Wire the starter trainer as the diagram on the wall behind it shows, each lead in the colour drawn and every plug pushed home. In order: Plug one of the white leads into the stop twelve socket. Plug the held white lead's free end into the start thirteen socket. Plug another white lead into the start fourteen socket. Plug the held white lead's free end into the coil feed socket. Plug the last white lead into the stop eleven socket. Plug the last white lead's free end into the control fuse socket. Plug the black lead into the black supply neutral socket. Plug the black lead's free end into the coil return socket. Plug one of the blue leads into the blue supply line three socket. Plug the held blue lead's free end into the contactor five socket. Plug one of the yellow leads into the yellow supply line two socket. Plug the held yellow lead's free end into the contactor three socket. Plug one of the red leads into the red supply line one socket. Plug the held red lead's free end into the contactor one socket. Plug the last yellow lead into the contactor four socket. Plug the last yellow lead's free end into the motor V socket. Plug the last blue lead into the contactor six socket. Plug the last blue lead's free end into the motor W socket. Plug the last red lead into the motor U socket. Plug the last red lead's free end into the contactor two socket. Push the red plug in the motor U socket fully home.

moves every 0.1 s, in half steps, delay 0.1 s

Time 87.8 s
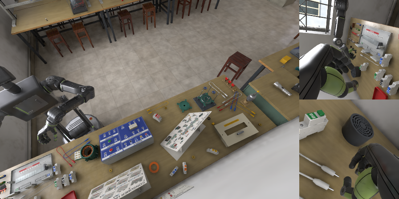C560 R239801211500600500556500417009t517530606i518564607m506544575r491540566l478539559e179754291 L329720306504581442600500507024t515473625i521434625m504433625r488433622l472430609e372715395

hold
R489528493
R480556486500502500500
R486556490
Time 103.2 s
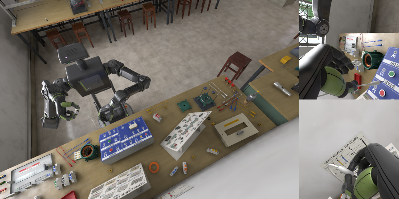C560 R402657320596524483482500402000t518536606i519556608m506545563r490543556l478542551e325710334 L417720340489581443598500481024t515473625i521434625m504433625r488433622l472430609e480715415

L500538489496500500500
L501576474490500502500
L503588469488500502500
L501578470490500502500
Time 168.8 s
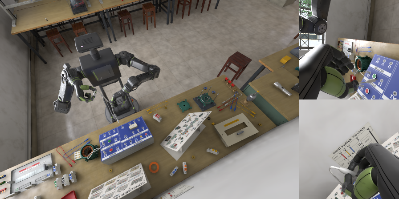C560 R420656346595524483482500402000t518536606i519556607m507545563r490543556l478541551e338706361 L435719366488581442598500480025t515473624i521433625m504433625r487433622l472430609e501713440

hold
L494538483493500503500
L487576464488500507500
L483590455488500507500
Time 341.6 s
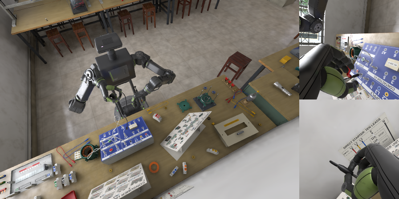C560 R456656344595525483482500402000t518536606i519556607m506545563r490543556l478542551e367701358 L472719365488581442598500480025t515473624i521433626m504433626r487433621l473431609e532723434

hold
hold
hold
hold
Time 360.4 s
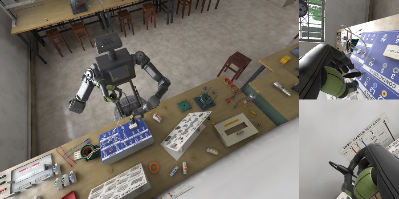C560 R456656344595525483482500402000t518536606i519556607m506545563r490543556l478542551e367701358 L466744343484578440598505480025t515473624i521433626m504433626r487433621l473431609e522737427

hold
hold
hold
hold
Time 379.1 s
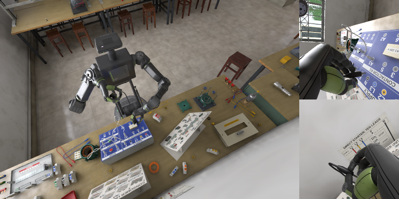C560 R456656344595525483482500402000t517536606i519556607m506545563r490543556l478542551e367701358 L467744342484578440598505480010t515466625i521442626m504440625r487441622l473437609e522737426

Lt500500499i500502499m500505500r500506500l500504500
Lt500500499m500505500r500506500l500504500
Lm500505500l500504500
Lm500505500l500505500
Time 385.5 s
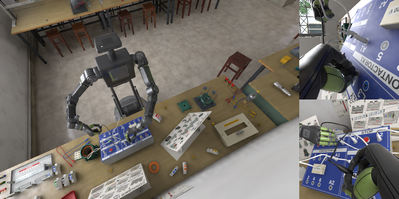C560 R391764339577551538546497411000t518536606i519556607m506545563r490543556l478542551e312760408 L451770315482570431598507482000t512457622i521440627m504449624r487452622l472450609e497744414

L506512498
L504516500
hold
L508512499
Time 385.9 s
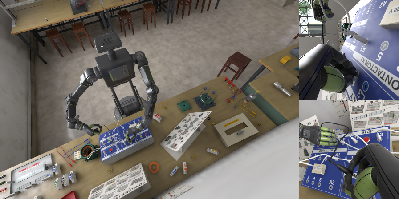C560 R391764339577551538546497411000t518536606i519556607m506545563r490543556l478542551e312760408 L450771315482569430598508482000t511457622i522440627m504449624r487453622l472451609e496744414

L503500501
L498490507
L498490507
Rt500510495
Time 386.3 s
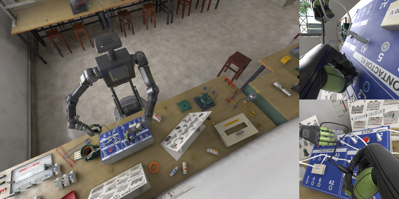C560 R391764338577551538546497411000t518536606i519556607m506545563r490543556l478542551e312760408 L450770315482570431598507482000t512458622i522440627m504449624r487453622l472451609e497744414

R500496506
hold
hold
hold
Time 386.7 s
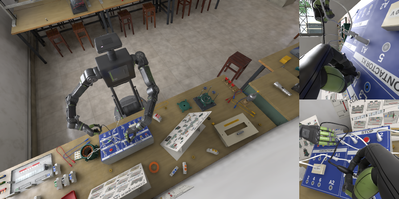C560 R391764339577551538546497411000t517536606i519556607m506545563r490543556l478542551e312760408 L450770315483570431598507482000t512458622i522441627m504450624r487453622l472451609e498744414

L501494504
hold
hold
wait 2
L500496504
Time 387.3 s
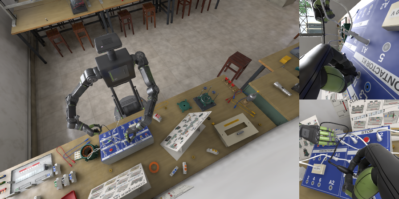C560 R391764339577551538546497411000t517536606i519556607m506545563r490543556l478542551e312760408 L450770315483570431598507482000t512458622i522441627m504450624r487453622l472451609e498744414

Lt504491496i498512495m500499499r500495500l499495501
Lt503505501i499501498m500491501r500490500l499489501
Lt503514502i500491500m500489501r500482500l500483500
Lt503515502i500491499m500486502r500487500
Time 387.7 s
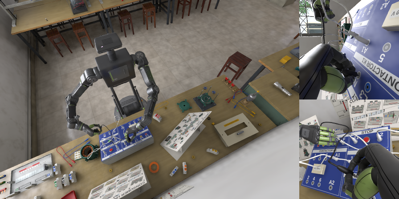C560 R391764339577551538546497411000t517536606i519556607m506545563r490543556l478542551e312760408 L450769316482570431598507482008t514464623i521439626m504442625r487443622l471441610e498744414

L501498502t502512501r501491499
Lt500505500i499498499r501495500l501495500
Lt500501500m500498500r500497500
Lt500499500i500501500
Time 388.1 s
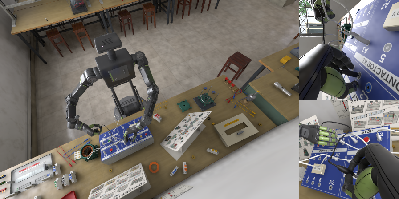C560 R391764339577551538546497411000t517536606i519556607m506545563r490543556l478542551e312760408 L450769315483570431598507482026t515474624i521433626m504433626r487433622l473431609e497744414

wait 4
L501500504
hold
hold
hold
L500494506488500492500e515500507
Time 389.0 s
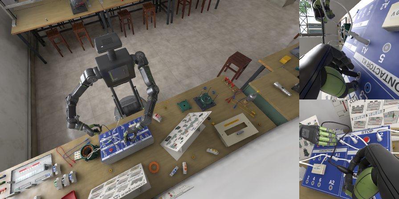C560 R391764339577551538546497411000t517536606i519556607m506545563r490543556l478542551e312760408 L450770316483570431598507482025t515473624i521433626m504433626r487433622l473431609e498744414

L498490511478500481500
L496490517473498478500
L493490515473498480500
Rt503510495 L495492510482500487500
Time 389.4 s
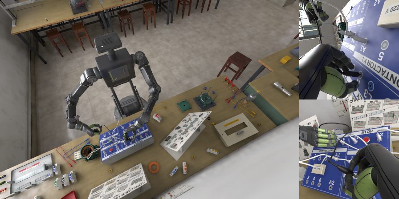C560 R391764339577551538546497411000t517536606i519556607m506545563r490543556l478542551e312760408 L450768317492560420598491483025t515473624i521433626m504433626r487433622l473431609e504747418

hold
hold
Lt500495500i500506500m500506500r500505500l500505500
hold
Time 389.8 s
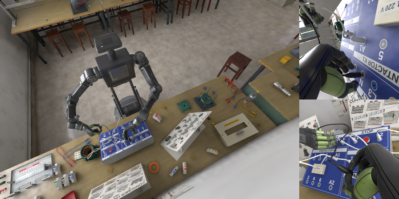C560 R391764339577551538546497411000t518536606i519556607m506545563r490543556l478542551e312760408 L449767317494556417598487484025t515473624i521433626m504433626r487433622l473431609e504747419

Lt500495500i500506500m500506500r500505500l500505500
Lt500496500i500506500m500506500r500505500l500506500
Lt500496500i500506500m500506500r500505500l500506500
Lt500496500i500506500m500506500r500505500l500506500
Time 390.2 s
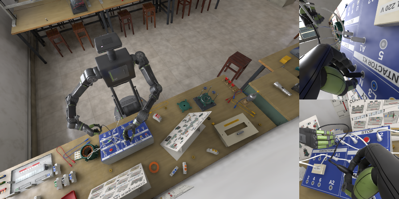C560 R391764339577551538546497411000t518536606i519556607m506545563r490543556l478542551e312760408 L449767317494556418598487484011t515467624i521441626m504441626r487440622l473439610e504747419

Lt500495500i500505500m500506500r500506500l500506500
Lt500500499i500501499m500506499r500506500l500506500
Lt500501500m500506500r500506500l500506500
Lt500497499i499504499m500502499r500507500l500506500
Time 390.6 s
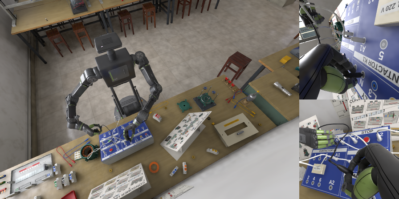C560 R391764339577551538546497411000t518536606i519556607m506545563r490543556l478542551e312760408 L449767317494556418598487484006t515467625i522443626m504448626r487447622l472446610e504747419

Lt501488497i499509498m500502498
Lt502480494i499513496m501503497
Lt502476491i499515494m501505497
hold
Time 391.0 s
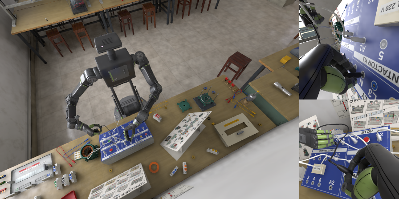C560 R391764339577551538546497411000t518536606i519556607m506545563r490543556l478542551e312760408 L449767317494556418598487484002t515464624i521444626m504450624r487453622l472451610e504747419

hold
Li498516494
L504504499
L507510495
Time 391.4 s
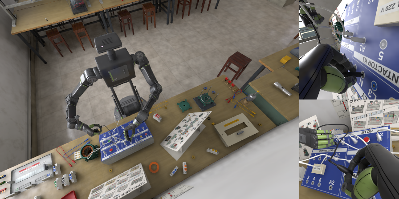C560 R391764339577551538546497411000t518536606i519556607m506545563r490543556l478542551e312760408 L449767317494556418598487484000t515462624i521443627m504450624r487453622l472451610e504747419

L511516494
L512520493
L510520492
L510520492
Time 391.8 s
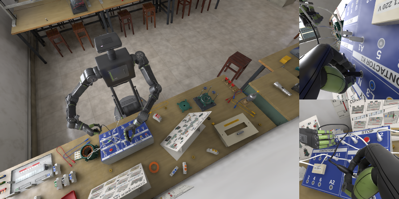C560 R391764339577551538546497411000t518536606i519556607m506545563r490543556l478542551e312760408 L450768317493556417598487483000t514461624i521442627m504450624r487453622l472451610e503747419

L512520491
L512514491
L509518495
L507522497
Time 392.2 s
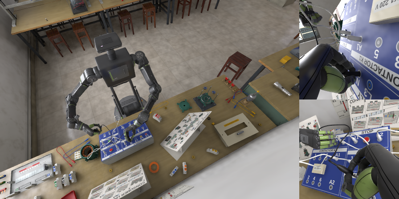C560 R391764339577551538546497411000t518536606i519556607m506545563r490543556l478542551e312760408 L450769316493556417598487483000t514460623i521441627m504450625r487453622l472451610e503748418

hold
L509518495
L504508500
L500498504
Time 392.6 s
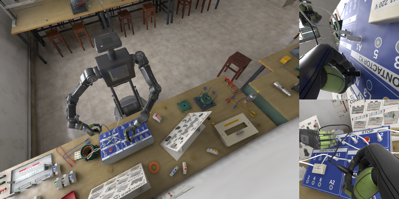C560 R391764339577551538546497411000t518536606i519556607m506545563r490543556l478542551e313760408 L450770316493556417598487483000t514460623i521441627m504450625r487453622l472451610e503748419

L500498504
L500498504
hold
Rt500510495
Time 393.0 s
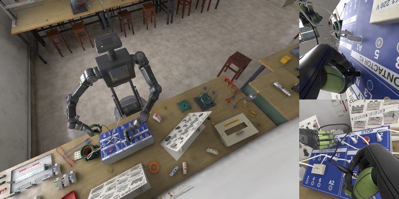C560 R391764339577551538546497411000t518536606i519556607m506545563r490543556l478542551e312760408 L450769316494556418598487484000t514461623i521441627m504450625r487453622l472451610e503748419

Lt503481493
Lt502488496i500512496m500500499r500495500l499495500
Lt501502500i500500498m500491501r500490500l498487501
Lt501511501i500493499m500486501r499482500l500481500
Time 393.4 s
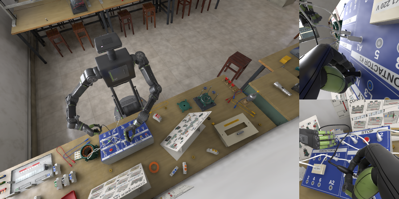C560 R391764339577551538546497411000t517536606i519556607m506545563r490543556l478542551e312760408 L450769316494556418598487484001t514461624i522441627m504449625r487451622l472449610e503748419

Lt501513501i500491499r500487500
Lt501512501i500492499m500489500r501491500
Lt500505500i500497499m500495500r501495500l501497499
Lt500501500
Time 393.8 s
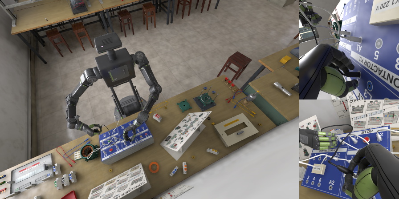C560 R391764339577551538546497411000t517536606i519556607m506545563r490543556l478542551e312760408 L450770316494556418598487484024t515473625i521433626m504436626r487436622l472432610e503748419

L500494506t500499500
L498484522
L495472543
L492464557
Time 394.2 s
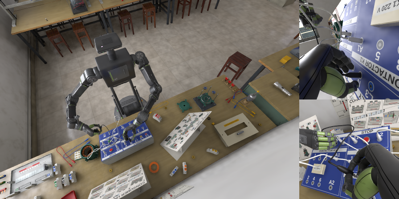C560 R391764339577551538546497411000t517536606i519556607m506545563r490543556l478542551e312760408 L449768319494556417598486484026t515474625i521433625m504433625r488432622l473431609e507748421

R508494505503500501500 L487462563
R542480516511508507500 L485462568503500501500
R579464528518516513500 L488462569503500503500
R598456538518520514500 L505460569506500504500
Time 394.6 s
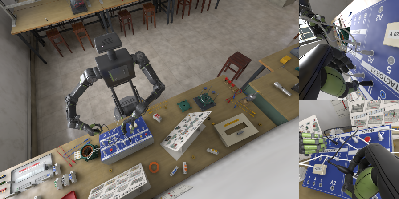C560 R397762341577552538542503410000t517536606i519556607m506545563r490543556l478542551e311755405 L446760332494557418598487484026t515474625i521433625m504433626r488432622l473431609e514748426

R600456539518520513500 L523460566507500508500
R600462539514520510500 L539458562511498511500
R600466537508520505500e553518442 L548460559512498510500
R601468536502520499500e578546445 L552460557513496512500e548480537
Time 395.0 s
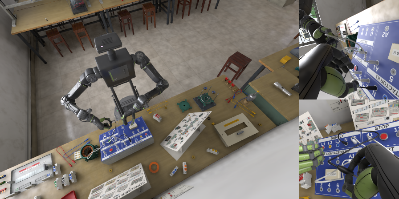C560 R418754348577555532528517405000t517536606i519556607m506545563r490543556l478542551e316751393 L452752346492561421599494485026t515474625i521433625m504433626r488432622l473431609e523747433

R602470538498520494500t502511494i502490495e594556449 L554460557513496512500e546480542
R603472540494516489500 L554460559515498511500
R602476538492514484500 L554460559515498511500
R602480538490512478500 L554460559513496512500
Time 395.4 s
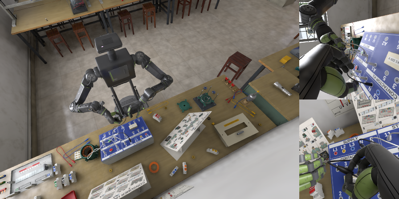C560 R440748355584551520516513402000t517536606i519556607m506545563r490543556l478542551e337764385 L463744358488568427599504487026t515474625i521433625m504433626r488432622l473431609e532743443

R602484538486508475500 L556460558513496512500
R602488538486502469500 L554462559515496511500
R601494536486498463500 L554460557515496511500
R600496533484496459500e575556562 L554460557513496512500
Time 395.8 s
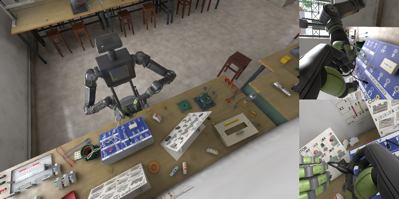C560 R463744363593533513514502401000t517536606i520556608m506545563r490543556l478542551e358778392 L474736371484573434599513491026t515474625i521433625m504433626r488432622l473431609e540740454

R592500529484492459500 L548464554512498510500
R559502520489494472500 L530478534
L508490510503500503500
hold
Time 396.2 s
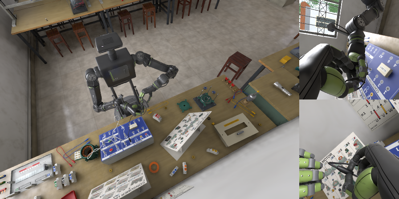C560 R480743369598512515517489402000t517536606i520556608m506545563r490543556l478542551e368784400 L483730381480576438598520494026t515474625i521433625m504433626r488432622l473431609e543737461

hold
R496498500
hold
R498498501 L499500503
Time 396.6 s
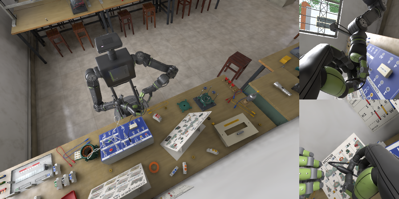C560 R479743368598512515516490402000t517536606i520556608m506545563r490543556l478542551e368784401 L483730380480577439598521494026t515474625i521433625m504433626r488432622l473431609e543737461

R496498500 L496500501
hold
L496498500
hold
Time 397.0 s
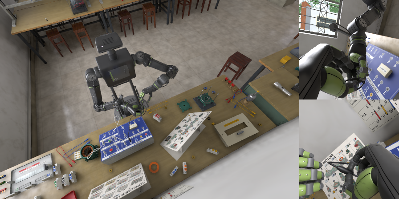C560 R479743368598512515516490402000t517536606i520556608m506545563r490543556l478542551e367784400 L483730380480577439598521494026t515474625i521433625m504433626r488432622l473431609e543738461

hold
L492510490485496495500
L486520480471494492500
L484524476469496491500
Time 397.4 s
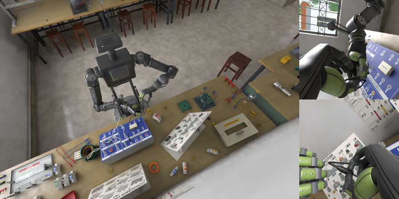C560 R479743368598512515516490402000t517536606i520556608m506545563r490543556l478542551e367784400 L482733377484571431598517494026t515474625i521433625m504433626r488432622l473431609e542740462

L488520473471496492500
L488518468478496493500
L491514469485498495500
L493506481
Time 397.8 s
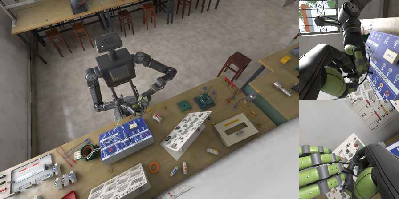C560 R479744368598512515516490402000t517536606i520556608m506545563r490543556l478542551e367784400 L480736370489559420599511494026t515474625i521433625m504433626r488432622l473431609e540745462

hold
L498498501
R497498503
hold
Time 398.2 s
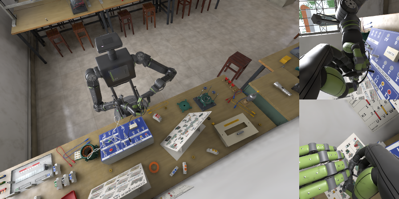C560 R479744368598512515516490402000t517536606i520556608m506545563r490543556l478542551e367784400 L480737369489559420599510494026t515474625i521433625m504433626r488432622l473431609e540745461

hold
L498502505491498505500
L498506507483496511500
L499506509478496515500
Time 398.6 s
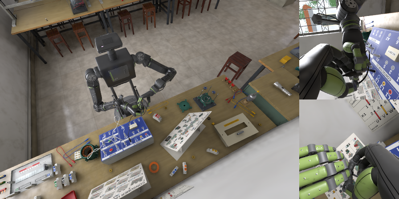C560 R479744368598512515516490402000t517536606i520556608m506545563r490543556l478542551e367784400 L480738370488553416599514495026t515474625i521433625m504433626r488432622l473431609e540748465

L497506508479496512500
L498504505488498507500
hold
hold
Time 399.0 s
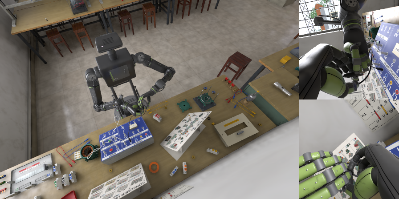C560 R479744368598512515516490402000t517536606i520556608m506545563r490543556l478542551e367784400 L480738371486544411598519494026t515474625i521433625m504433626r488432622l473431609e539752471

L496498500500500500500
hold
L495502498507502495500
L492506495512502491500
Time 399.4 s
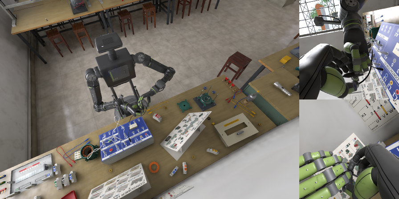C560 R479744368598512515516489402000t517536606i520556608m506545563r490543556l478542551e367784400 L479739370486546412598518494026t515474625i521433625m504433626r488432622l473431609e539751470

L493504494510502492500
hold
hold
Li500501501
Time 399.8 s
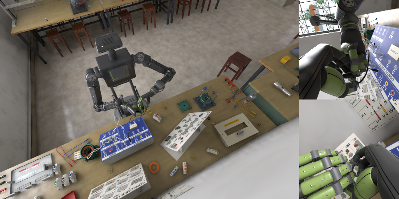C560 R479744368598512515516490402000t517536606i520556608m506545563r490543556l478542551e367784401 L479740369487550414599515494026t515474625i521433626m504433626r488432622l473431609e539750467

hold
hold
L496498500
hold
Li500501499
Li500500499
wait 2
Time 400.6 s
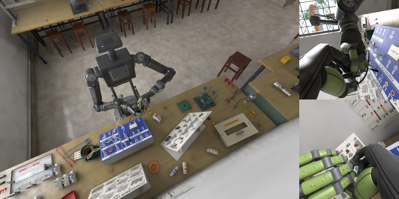C560 R479744368598512515516490402000t517536606i520556608m506545563r490543556l478542551e367784401 L479740369487550414599515494026t515474625i521433625m504433626r488432622l473431609e539750467

L498496501
L499494503t500494500i500504500m500505500r500505500l500505500
L499494503
Li500504500m500506500r500506500
Lt499495500i500499500m500506500r500506500l500505500
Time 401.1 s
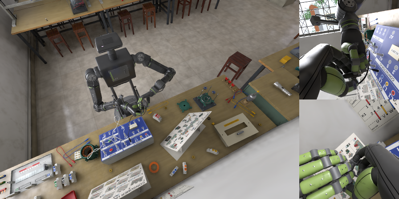C560 R479744368598512515516490402000t517536606i520556608m506545563r490543556l478542551e367784401 L479739369487550414599515494018t516469625i521435626m504437626r488437622l473435609e539750466

Lt499495500m500506500r500506500
Lt500495500m500506500r500506500l500504500
Lt500495500m500501500r500506500l500505500
Lt500497499i500502500m500502499r500501500l500503500
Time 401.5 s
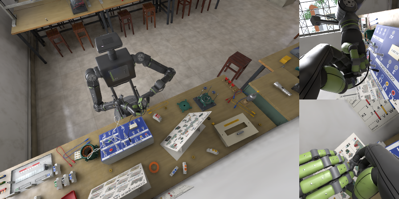C560 R479744368598512515516490402000t517536606i520556608m506545563r490543556l478542551e367784401 L479739369487550414599515494011t515464625i521433626m504443626r488444622l472440609e539750466

L498498501t501490497i500506499m500504498
Lt502484494i499510498m500507497
Lt502482493i499510497m500508497
Lt501482493i499510497m501509496r500501500l500501500
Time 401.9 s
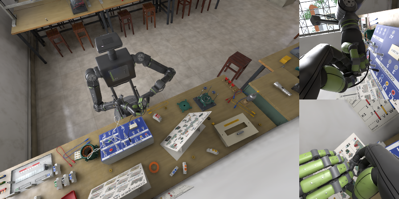C560 R479744368598512515516489402000t517536606i520556607m506545563r490543556l478542551e367784401 L479739369487550414599515494006t516461624i521437625m504443626r488444622l472442609e539750466

Lr500502500
Li500510497
Lt501483493m500509496l500501500
hold
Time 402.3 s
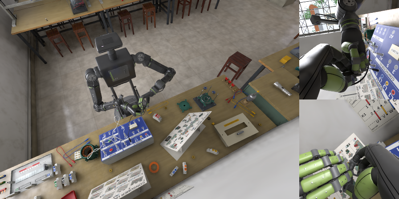C560 R479744368598512515516489402000t516536606i520556607m506545563r490543556l478542551e367784401 L479739369487550414599515494004t516460624i521438625m504444626r488446622l472443609e539750466

Rt502507497i500495497m500500502r500499502l500499501
Rt502499500i499503499m500499507r500499504l501498505 Lt500483493
Rt501493502i498510501m500499509r500497507l501499506
Rt501492501i498510501m500500506r500498508l501498507
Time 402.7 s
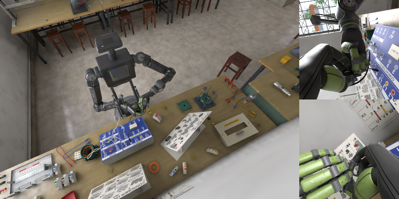C560 R479744368598512515516489402001t517534607i519557606m506544568r490542559l478540553e367784401 L479739369487550414599516494002t516458623i521438625m503445626r488446622l472444609e539750466

Rt501492501i499509501m500500502r500499505 Lt500488496m501506497
Rt500497499i499505500m500500503r500500502 Lt501494498m500501500
Rt500500499i500502500r500500501l500500501
R496500500r500500501
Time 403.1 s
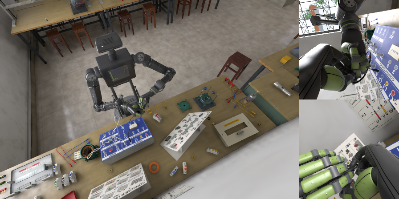C560 R479744368598512515516489402014t517526607i517568608m506543573r490540565l479539559e367784400 L479739369487550414599515494000t515456623i521437625m504450624r488446622l472444609e539750466

R488508496i500499500 Lt501493497r500501500l500501500
R476516494t500501500
R460516490501500502500 Lt502490497i499508498
R442512488501502504500i500498500
